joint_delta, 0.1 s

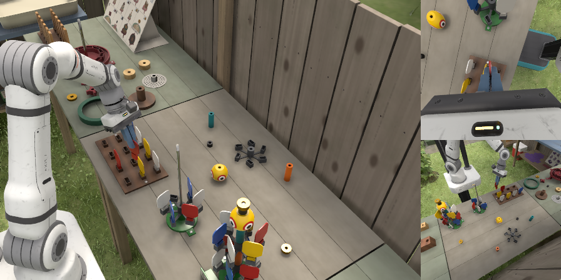R joints -45 19 114 -21 58 129, 409 256 1043, 11 -32 -94, -95 -32 0, 2. Torso joints 541. Base. Camera 98 -665 1939, 40 61 -68, 84 -54 1

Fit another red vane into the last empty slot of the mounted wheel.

R558458562460440390498 B500500500
